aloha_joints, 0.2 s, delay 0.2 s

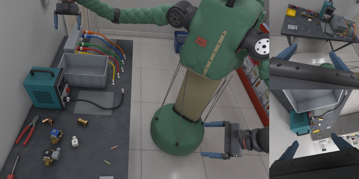R joints -4 67 39 110 -79 87 -25, 605 -643 366, 56 48 -67, -64 77 2, 110. L joints 33 51 -16 122 -83 76 -15, 673 236 284, 23 -78 -58, -91 -38 14, 110. Torso joints 711. Camera 1147 204 940, -56 -38 -74, -62 78 7
[0.583, 0.898, -0.279, 2.133, -1.457, 1.323, -0.261, 1.00, -0.078, 1.161, 0.687, 1.928, -1.388, 1.512, -0.436, 1.00, 0.711]

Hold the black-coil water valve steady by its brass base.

[0.573, 0.898, -0.278, 2.133, -1.461, 1.320, -0.267, 1.00, -0.081, 1.154, 0.687, 1.931, -1.392, 1.512, -0.439, 1.00, 0.724]
